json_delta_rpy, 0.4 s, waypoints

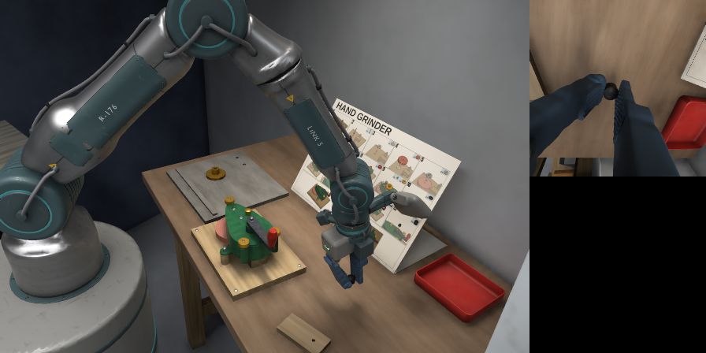R 439 -403 82, 16 -7 -98, 90 -40 18, 16. Base. Camera -213 -674 759, 66 52 -54, 62 -78 1

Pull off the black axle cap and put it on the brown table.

{"arm": {"position": {"x": 1.7, "y": -10.8, "z": -66.4}, "rotation": {"roll": -0.7, "pitch": -0.2, "yaw": -0.1}, "grip": 0.11}, "base": {"forward": 0.1, "left": -0.2, "turn_left": 0.0}}
